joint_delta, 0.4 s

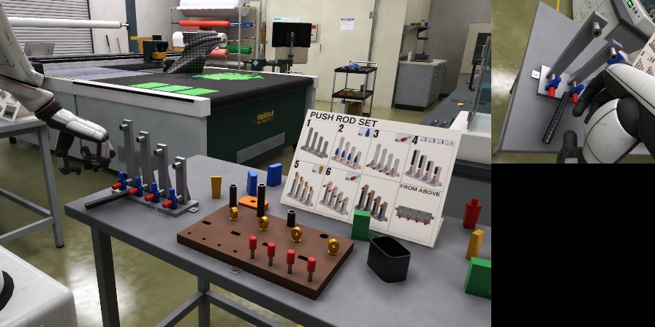R joints -48 25 110 -64 54 93, 517 346 81, -4 -1 -100, 92 -39 -3, 15, tips 24 40 154, 25 90 155, 9 62 103, -14 57 92, -30 56 83. Torso joints 575. Base. Camera -53 -539 462, 79 51 -33, 55 -83 2

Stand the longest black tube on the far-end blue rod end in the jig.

R474562440499640646501t500500501i500502501m500500502r500500501l500499502 B500500500
